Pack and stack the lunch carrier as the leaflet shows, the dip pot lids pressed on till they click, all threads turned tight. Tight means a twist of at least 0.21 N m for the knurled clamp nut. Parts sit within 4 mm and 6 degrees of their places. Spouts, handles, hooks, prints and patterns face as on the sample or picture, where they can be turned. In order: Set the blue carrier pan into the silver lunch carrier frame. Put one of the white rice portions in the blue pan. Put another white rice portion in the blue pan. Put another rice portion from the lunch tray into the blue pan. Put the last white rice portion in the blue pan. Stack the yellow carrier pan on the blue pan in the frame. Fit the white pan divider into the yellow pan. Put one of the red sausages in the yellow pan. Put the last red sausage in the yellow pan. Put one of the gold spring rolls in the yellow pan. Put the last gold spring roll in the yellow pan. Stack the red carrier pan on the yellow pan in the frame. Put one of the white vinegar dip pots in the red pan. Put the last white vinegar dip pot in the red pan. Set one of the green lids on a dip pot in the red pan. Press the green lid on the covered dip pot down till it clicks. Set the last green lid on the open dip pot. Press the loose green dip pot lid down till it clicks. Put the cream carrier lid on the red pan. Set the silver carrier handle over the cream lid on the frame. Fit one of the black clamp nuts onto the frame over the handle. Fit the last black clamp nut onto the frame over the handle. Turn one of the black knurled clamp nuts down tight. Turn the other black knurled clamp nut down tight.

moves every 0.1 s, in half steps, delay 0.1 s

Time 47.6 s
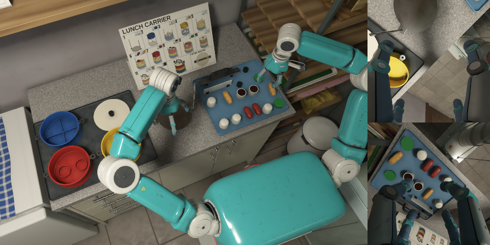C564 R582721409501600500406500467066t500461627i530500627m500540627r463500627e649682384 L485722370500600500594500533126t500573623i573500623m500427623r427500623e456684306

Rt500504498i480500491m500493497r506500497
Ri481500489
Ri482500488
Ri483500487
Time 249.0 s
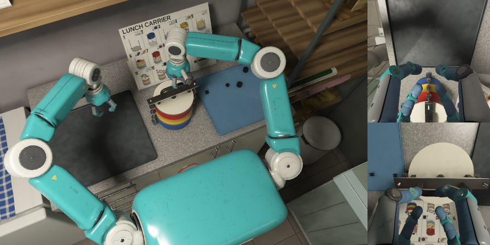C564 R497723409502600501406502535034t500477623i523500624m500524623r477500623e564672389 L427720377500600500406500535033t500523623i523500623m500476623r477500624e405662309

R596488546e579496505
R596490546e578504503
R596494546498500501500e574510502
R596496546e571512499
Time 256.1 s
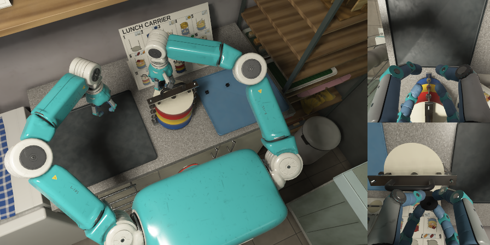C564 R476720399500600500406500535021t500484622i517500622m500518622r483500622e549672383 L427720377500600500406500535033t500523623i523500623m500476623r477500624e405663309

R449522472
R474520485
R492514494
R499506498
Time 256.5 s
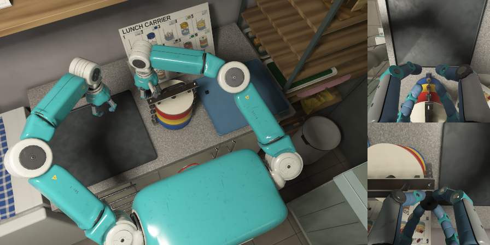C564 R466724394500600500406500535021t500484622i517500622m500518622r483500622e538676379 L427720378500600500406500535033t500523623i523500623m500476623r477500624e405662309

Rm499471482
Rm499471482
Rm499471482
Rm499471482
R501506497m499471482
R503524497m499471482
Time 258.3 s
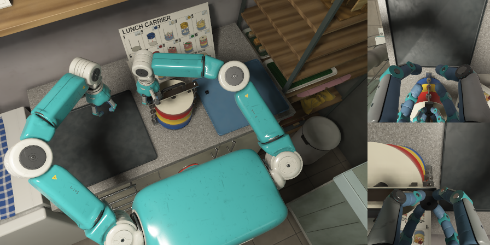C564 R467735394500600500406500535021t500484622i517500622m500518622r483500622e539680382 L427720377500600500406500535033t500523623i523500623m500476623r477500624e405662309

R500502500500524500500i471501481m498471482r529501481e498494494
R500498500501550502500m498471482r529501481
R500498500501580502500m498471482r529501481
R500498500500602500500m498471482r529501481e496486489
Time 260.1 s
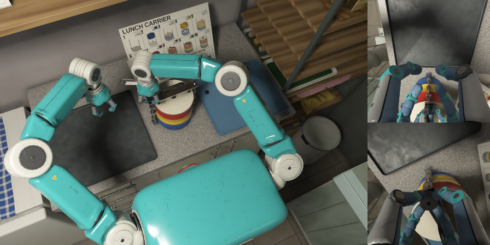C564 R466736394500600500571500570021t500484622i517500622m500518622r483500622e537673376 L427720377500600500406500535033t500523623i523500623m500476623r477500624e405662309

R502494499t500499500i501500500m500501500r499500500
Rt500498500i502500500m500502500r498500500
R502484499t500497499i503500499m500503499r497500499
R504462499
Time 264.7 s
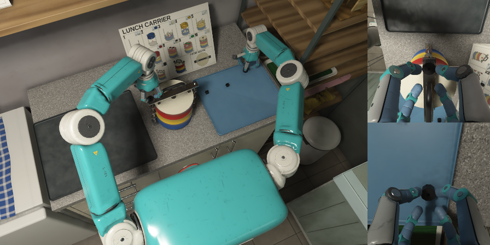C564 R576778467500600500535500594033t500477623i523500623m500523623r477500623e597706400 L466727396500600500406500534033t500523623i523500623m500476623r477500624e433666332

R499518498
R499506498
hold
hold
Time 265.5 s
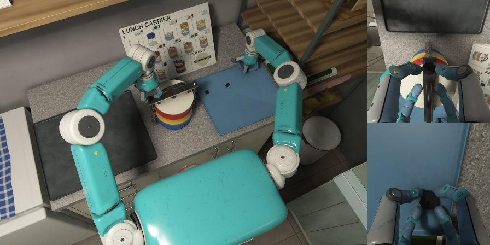C564 R576783467500600500535500594030t500479623i521500623m500522623r478500623e596708400 L466727396500600500406500534033t500523623i523500623m500476623r477500624e433667332

Rt500506500i494500500m500495500r505500500
Rt500502499i497500499m500498499r502500499
Rt500509495i486500493m500486493r514500493
Rt500517489i475500484m500475485r525500485
Rt500522486i469500478m500469479r531500479
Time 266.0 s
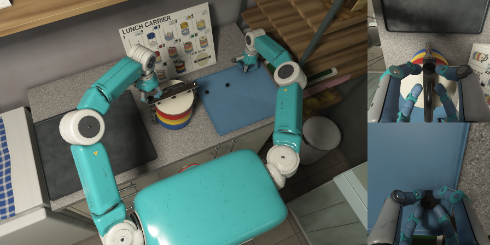C564 R576783467500600500535500594023t500482623i518500624m500519623r481500623e596708400 L466727396500600500406500534033t500523623i523500623m500476623r477500624e433667332

R501494497i470500479m500470480r530500480
R501474497
R499448498i471500481m500471481r529500481
R497422499t500520488
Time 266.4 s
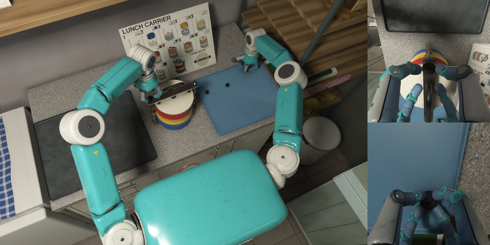C564 R576781467500600500535500594021t500484622i517500623m500518622r482500622e597707400 L466727396500600500406500534033t500523623i523500623m500476623r477500624e433667332

R497402497
R496394493500496500500e502444487
R490394488500492500500
R482396483500488500500
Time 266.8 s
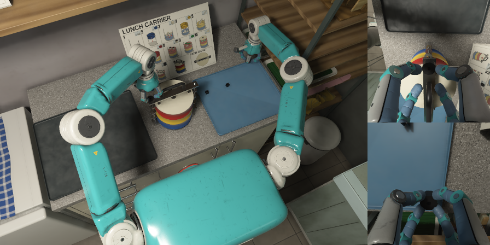C564 R575762467500600500534500594021t500484622i517500623m500518622r482500622e598697398 L466727396500600500406500534033t500523623i523500623m500476623r477500624e433667332

R475400479500482500500
R466406471500476500500
R457412463500470500500
R446422454500462500500e495454483
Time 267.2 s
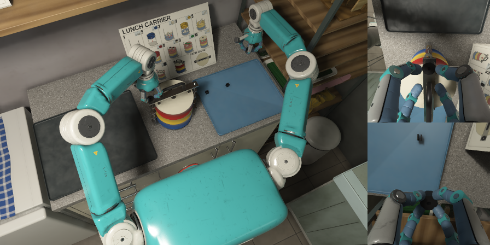C564 R570740462500600500521500598021t500484622i517500623m500518622r482500622e598686395 L466727396500600500406500534033t500523623i523500623m500476623r477500624e433667332

R435436447498456501500e492456481
R427450441498452501500
R422464438500448500500
R422478436500446500500
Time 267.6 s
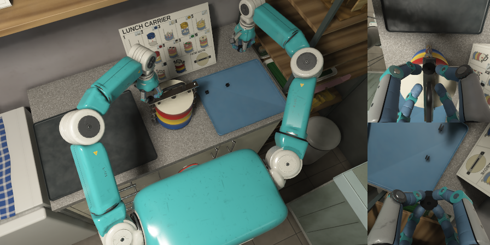C564 R556726451500600500488500599021t500484622i517500623m500518622r482500622e597677391 L466727396500600500406500534033t500523623i523500623m500476623r477500624e433666332

R421486434500444500500
R419492433500444500500e477484494
R419496433500444500500e472484496
R419498433500444500500e468490499
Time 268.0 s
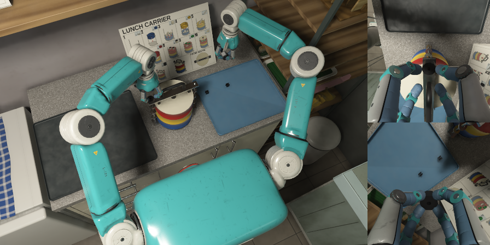C564 R539723437500600500449500586021t500484622i517500623m500518622r482500622e594674389 L466727396500600500406500534033t500523623i523500623m500476623r477500624e433667332

R419498435498446501500e463494503
R419500435498446501500e459496502
R422500436500448500500e456496501
R438500448500458500500e463498501
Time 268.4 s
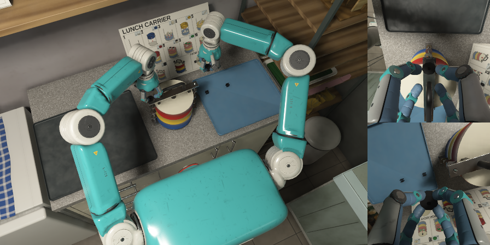C564 R521724423500600500418500557021t500484622i517500623m500518622r482500622e586672390 L466727396500600500406500534033t500523623i523500623m500476623r477500624e433666332

R460500464501470502500e475500501
R479502479501484502500
R493502492500494500500
R497500497
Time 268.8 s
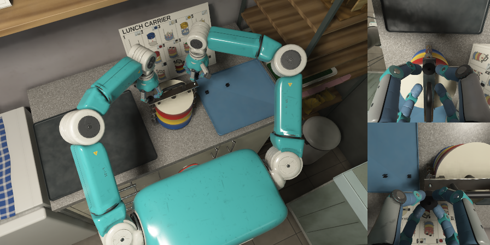C564 R511725415500600500407500536021t500484622i517500623m500518622r482500622e580671390 L466727396500600500406500534033t500523623i523500623m500476623r477500624e433667332

R499498498
hold
hold
R502516499
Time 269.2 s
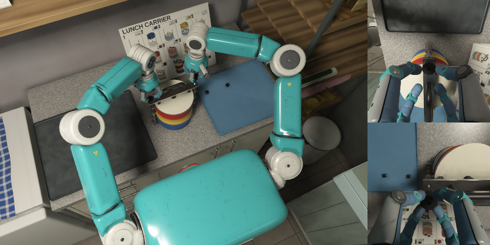C564 R510725414500600500406500535021t500484622i517500623m500518622r482500622e579672390 L466727396500600500406500534033t500523623i523500623m500476623r477500624e433667332

R502534499
R502536499
R502528499
R501520497
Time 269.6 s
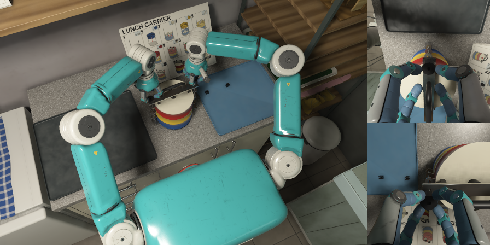C564 R510732415500600500406500535021t500484622i517500623m500518622r482500622e580674391 L466727396500600500406500534033t500523623i523500623m500476623r477500624e433667332

R501512497
R501504497
R501500497
hold
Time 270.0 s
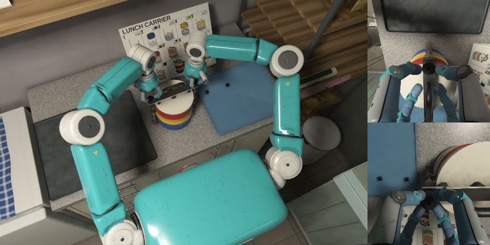C564 R511735415500600500406500535021t500484622i517500623m500518622r482500622e580675392 L466727396500600500406500534033t500523623i523500623m500476623r477500624e433667332

hold
R499502498
R499508498500502500500
R501506497500514500500
R502502499500534500500e496490495
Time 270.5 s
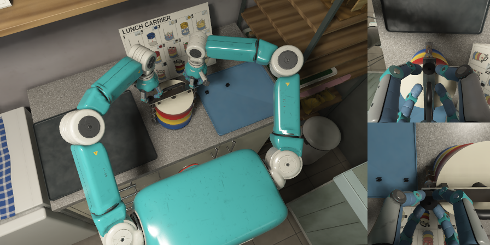C564 R510736414500600500407500537021t500484622i517500622m500518622r482500622e580676392 L466727395500600500406500534033t500523623i523500623m500476623r477500624e433667332

R500502500500566500500
R502502499500594500500
R502502499498606501500e492480488
R502502499498608501500i471501480m499471481r529501481
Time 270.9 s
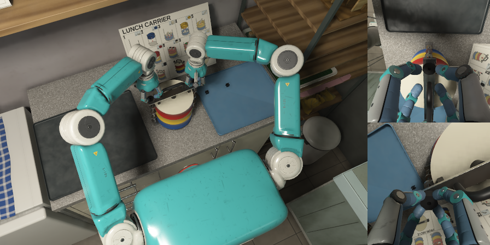C564 R510736414500600500439500580021t500484622i517500623m500518622r483500622e579673391 L466727395500600500406500534033t500523623i523500623m500476623r477500624e433667332

R502502499500610500500
R502502499500610500500e490480486
R502502499500608500500
R502502499500606500500
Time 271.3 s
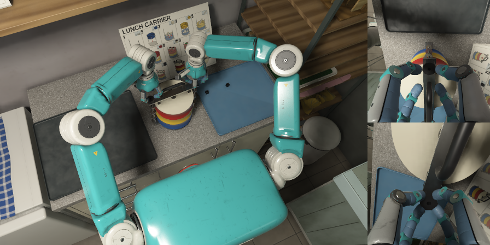C564 R510736414500600500516500599021t500484622i517500622m500518622r483500622e577669388 L466727395500600500406500534033t500523623i523500623m500476623r477500624e433667332

R504502499500592500500e489480485
R504500499500572500500
R504500499500540500500
R504500499500514500500
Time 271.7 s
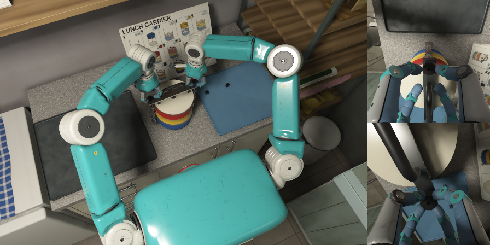C564 R510736415500600500569500572021t500484622i517500622m500518622r483500622e575665385 L466727395500600500406500534033t500523623i523500623m500476623r477500624e433667332

hold
hold
Rt500516492i477501487m499477487r523501487 L502500499500480500500
R504498499500498500500t500505498i491500497m500492497r508500497 L502502499500456500500
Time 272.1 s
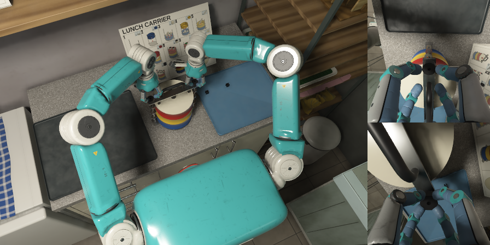C564 R510736415500600500571500570021t500484622i517500622m500518622r483500622e575664385 L466727396500600500406500533033t500523623i523500623m500476623r477500624e433667332

R504494499500484500500t500499500i501500500m500501500r499500500 L502506499500430500500
R503490497500466500500t500498500i502500500m500502500r498500500 L499508498500410500500
R501488497500434500500t500497499i502500499m500503499r497500499 L499508498500404500500
R501486497500406500500i502500499m500503499r497500499e509514510 L501508497501406502500
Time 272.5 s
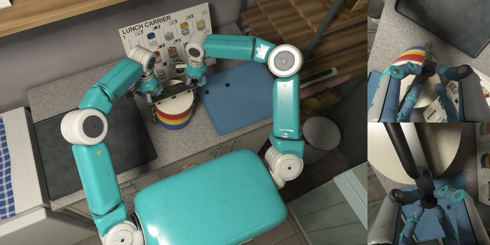C564 R510735415500600500556500583026t500481623i520500624m500520623r480500623e576665385 L466729396500600500403500477033t500523623i523500623m500476623r477500624e435665331

R501490497502396499500t500498500m500502500r498500500e508516512 L501512497501426502500
R501494497502392499500t500498500i503500500m500502501r498500501e509518514 L499518498502450499500
R500498500500392500500t500498501 L500522500502474499500
R500498500499392498500r499500501 L499522498500492500500
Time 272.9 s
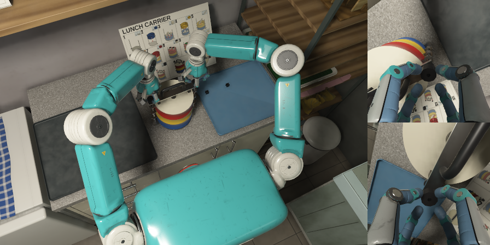C564 R511734414500600500481500598031t500478623i522500623m500522623r478500623e578669388 L466733396500600500425500434033t500523623i523500623m500476623r477500624e438663331

R501498497501390497500t500498500m500501500r499500500e506520513 L499514498
R501496497500392500500t500499500
R501496496500392500500e505518511
R501498497500392500500
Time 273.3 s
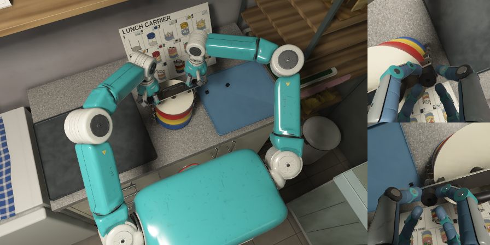C564 R511733415500600500415500553033t500477623i523500623m500523623r477500623e580674391 L466735396500600500426500433033t500523623i523500623m500476623r477500624e438664332

R499498498500392500500e503518510
R500498500500392500500
R501496497502392499500
R501498497502392499500e502516508
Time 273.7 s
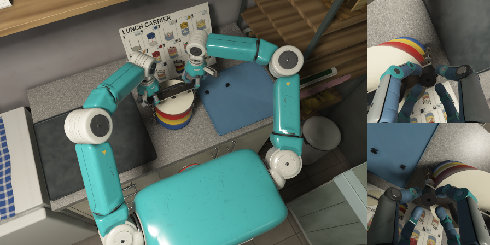C564 R510734415500600500403500475034t500477623i523500623m500524623r477500623e581678393 L466735396500600500426500433033t500523623i523500623m500476623r477500624e438664332

R501498497500392500500
R499498498500392500500
R499496498502392499500e500514506
R501496497502392499500
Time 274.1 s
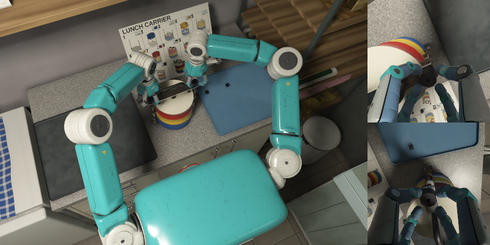C564 R510734415500600500452500412034t500477623i523500623m500524623r477500623e581682395 L466735396500600500425500433033t500523623i523500623m500476623r477500624e438664332

R501496497499392498500e499512504
R501500497499392498500
R499500498500390500500
R499504498500394500500e502516506
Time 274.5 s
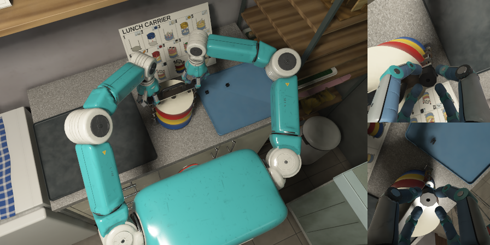C564 R511734415500600500531500405034t500477623i523500623m500524623r477500623e581685397 L466735396500600500425500433033t500523623i523500623m500476623r477500624e438664332

R501506497502410499500
R501508497502432499500
R501504497500460500500
hold
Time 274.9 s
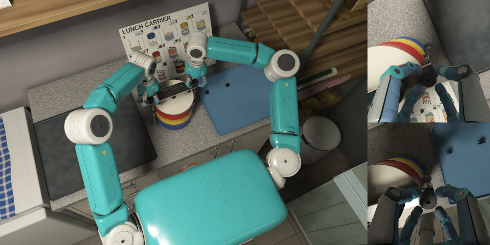C564 R511736415500600500580500440034t500477623i523500623m500524623r477500623e581688398 L466735396500600500425500433033t500523623i523500623m500476623r477500624e438664332

hold
hold
Rt500505500i496500500m500496500r504500500 L501498497t500495500i495500500m500505500r506500500
R499500498 L501500497
Rt500505500i496500500m500496500r504500500 Lt500495500i495500500r506500499
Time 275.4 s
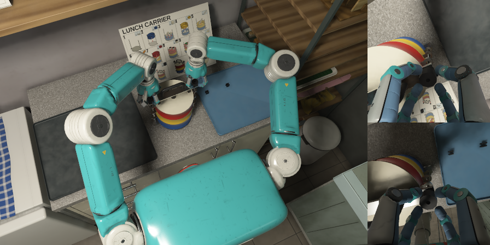C564 R511736415500600500581500442030t500479623i522500623m500522623r478500623e582689398 L466735396500600500425500433029t500521623i522500623m500478623r479500624e438664332

R501498497500504500500t500500499i496500500m500496500r505500500 L501498497500502500500t500495500i495500500m500505500r505500499
R501498497500518500500t500499500i496500500m500496500 L501498497500516500500t500494497i491500496m500509496r510500496
R501500497500538500500i501500500m500498500r505500500 L501500497500538500500t500481489i472500482m500528483r529500482
R501500497500572500500t500515494i481500490m500481490r519500490e501488496 L501500497500572500500t500476484i467500475m500533476r534500475e487510506
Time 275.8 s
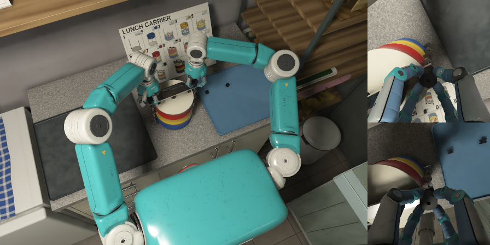C564 R510736415500600500575500434026t500479623i519500624m500519623r481500624e581689398 L466736396500600500420500440023t500518623i518500623m500481623r482500623e438664332

R501500497500600500500t500528483i464500473m500465474r535500473 L501500497500602500500t500478486i469500478m500531478r532500477
R502498499500614500500t500529480i462500469m500464470r537500468e500484494 L501500497498616501500t500478486i469500478m500532478r533500476
R502498499501618502500t500525484i466500475m500468476r533500474 L503500497498618501500t500476483i466500474m500535474r535500472
R502496499501620502500e500482494 L503500497500618500500t500472480i462500468m500538468r539500466
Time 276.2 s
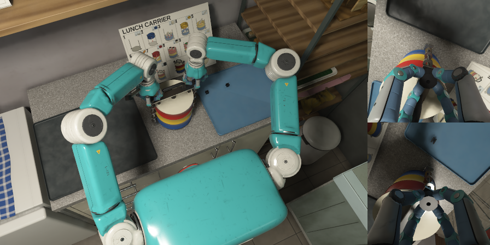C564 R510736415500600500510500400020t500483622i517500622m500516622r484500622e581686397 L466736396500600500401500512021t500517622i517500622m500482622r484500623e434668333

R501496497500618500500t500527481i463500470m500465471r536500469 L503500497500618500500t500470476i459500462m500541462r541500460
R501496497500618500500t500530478i460500465m500462466r539500464e498482492 L503500495498618501500t500469475i458500460m500542460r542500458
R503496497500618500500t500532474i458500459m500459460r541500458 L503498495498618501500
R503496497500618500500r541500459e497480490 L503498495500618500500e488518508
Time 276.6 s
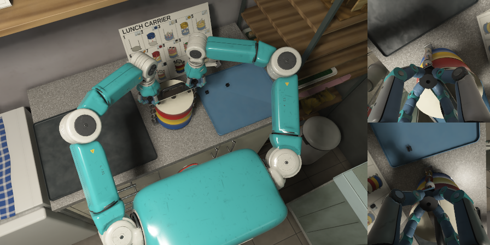C564 R510737415500600500429500430020t500483622i517500622m500516622r484500622e581682396 L466736396500600500446500584020t500516622i517500622m500483622r484500622e429673335

R501496497500618500500i458500460 L503500495499618498500
R503496497501618502500e497480490 L503500495500618500500
R503496497501618502500 L503500495500618500500
R501496497500618500500e495478489 L503500495500620500500
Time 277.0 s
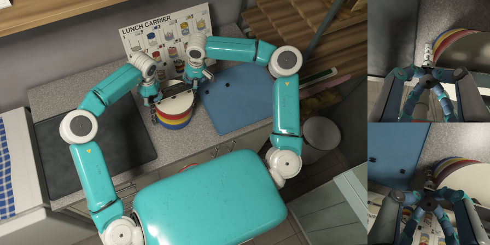C564 R510737415500600500400500500020t500483622i517500622m500516622r484500622e580678394 L466736396500600500521500598020t500516622i517500622m500483622r484500622e426677336

R501496497500618500500 L503500495498620501500
R501496496501618502500e494478487 L503500495498618501500
R501496496501618502500 L503500497500618500500
R501496496500618500500e491478486 L503500497499618498500e495516504
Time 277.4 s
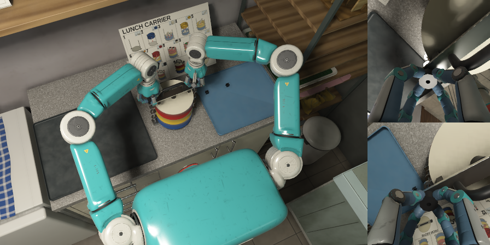C564 R510737415500600500446500584020t500483622i517500622m500516622r484500622e579674391 L466736396500600500594500535020t500516622i517500622m500483622r484500622e424682338

R501496496498618501500 L503500497499618498500
R501496496499618503500e491476484 L503500497500618500500
R501496496501618502500 L505500496500618500500
R499494498500618500500 L507500496500622500500
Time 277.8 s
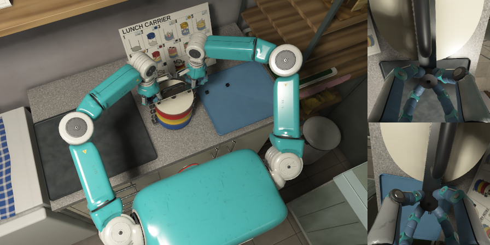C564 R510737414499600500530500595020t500483622i517500622m500516622r484500622e577669388 L465736396501600500587499451020t500516622i517500622m500483622r484500622e422685339

R501494502497620497500e475476481 L511500495501622502500
R501494502500620500500 L511498495501620502500
R501494502502616499500 L511498495500618500500
R501494502500598500500e480478481 L511500495498600501500e503506503
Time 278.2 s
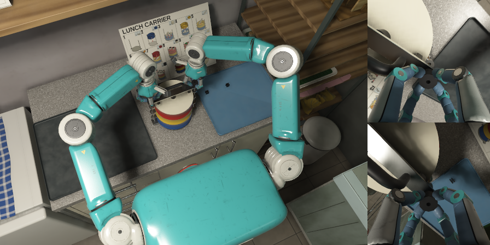C564 R510737414500600500593500536020t500483622i517500622m500516622r484500622e575664384 L465736396500600501516501401020t500516621i517500622m500483622r484500622e421689340

R501494502501576502500 L510498497498578501500
R501494502503544501500 L510498497500544500500
L510498497499516498500
hold
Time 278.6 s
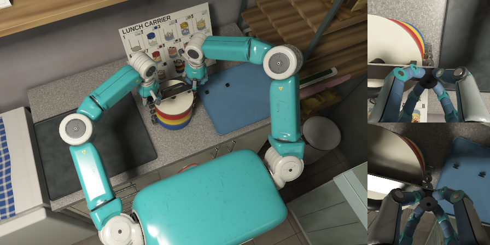C564 R510737414500600500599500490020t500483622i517500622m500516622r484500622e572660381 L465736396499600500470500405020t500516621i517500622m500483622r484500622e421691340

hold
hold
R501492502t500526483i465500473m500466473r535500472 Lt500475483i465500472m500535472r536500471
R501490502500496500500t500510495i486500493m500486493r514500493 L510496497500498500500t500491495i486500493m500514493r515500493
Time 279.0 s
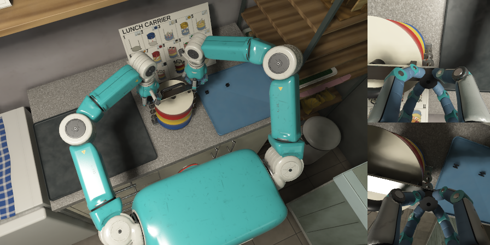C564 R510737414500600500599500490020t500483622i517500622m500516622r484500622e571660381 L465736396500600500469500405020t500516621i517500622m500483622r484500622e421691340

R501486502500482500500t500499500i501500500m500501500r499500500 L508490498500482500500t500501500i501500500m500500501r499500500
R500482500501460502500t500498500i502500500m500502500r499500500 L506486498500462500500t500502500i502500500m500498500r499500500
R500480500501426502500t500497500i503500500m500502500r498500500 L505484496500428500500t500502500i503500500m500498500r498500500
R501482497503396501500e517516516 L503484497500396500500
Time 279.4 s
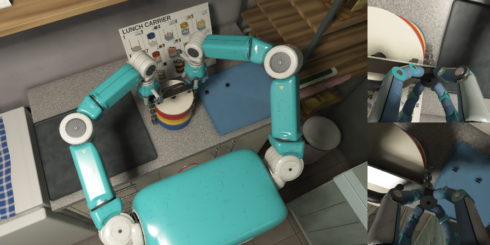C564 R510735414500600500599500511026t500480622i519500622m500520623r480500623e572661382 L466735396500600500489500401025t500519622i519500622m500481623r480500623e421690340

R501492497502386499500t500500499r500500499e515518516 L501490497500384500500i501500500r501500499
R501498497499382498500t500499500i502500500m500502500r497500500e514524519 L499494498500380500500r501500499
R502498499499382498500i502500500m500503500 L499498498501382502500t500501500i501500500m500499500r498500500
R502498499500382500500t500498501 L500498500501382502500t500502500i502500500m500498500r497500500
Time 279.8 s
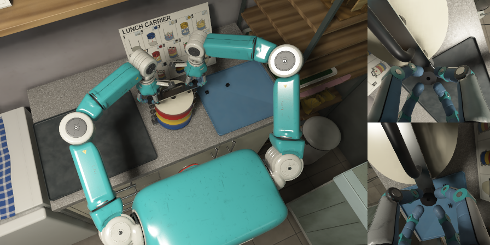C564 R510734414500600500556500583028t500479622i521500622m500520622r479500622e576665385 L466734396500600500569500428026t500520622i520500622m500480622r480500623e422686339

R501498497500382500500t500498501i502500501m500503501r498500501e511522515 L502496499502382499500t500503501i503500501m500497501
R500498492500378500500 L499496503502378499500r498500500
R499498496504380499500r499500500 L499498496498380501500
R501498497502382499500e506518513 L501498497498382501500m500499500e511478495
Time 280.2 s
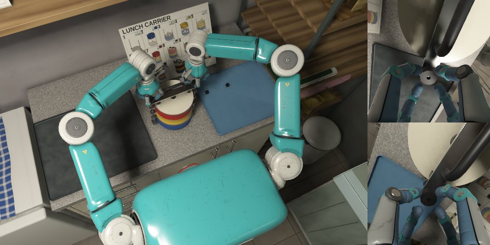C564 R510734414500600500471500596033t500477623i523500623m500523623r477500623e579671389 L466734396500600500600500507032t500523623i523500623m500477623r477500623e423683338

R501498497502382499500 L502498499500382500500
R499496498502384499500 L501496497501382502500t500501500
R499498498499382498500e504522511 L499496496500380500500
R502498499499382498500 L499496498500380500500
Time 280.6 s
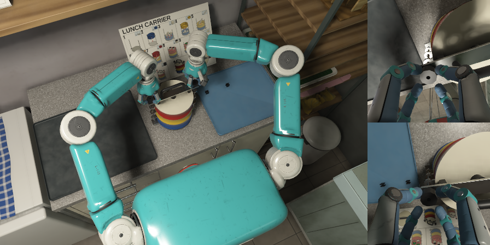C564 R510734414500600500408500538033t500477623i524500623m500523623r477500623e580675392 L466734396500600500557500582033t500523623i523500623m500477623r477500623e425679337

R501498497500382500500e503518510 L499496498500382500500
R501496497500382500500 L501498497501384502500
R501496497502382499500 L501496497501382502500
R499498498502382499500e500514506 L499498498500380500500
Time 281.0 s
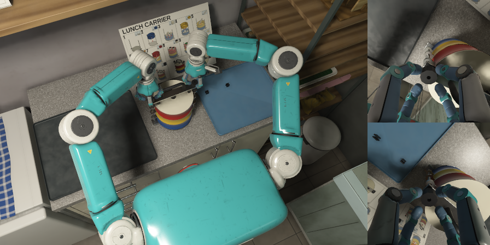C564 R510734414500600500412500452033t500477623i524500623m500523623r477500623e581680394 L466734396500600500472500596033t500524623i523500623m500477623r477500623e427674335

R499498498500382500500 L500498500500380500500
R499496498500382500500 L499496498500382500500e522474491
R501498497500382500500 L499496498503382501500
R501498497502382499500e500516506 L501496497503382501500
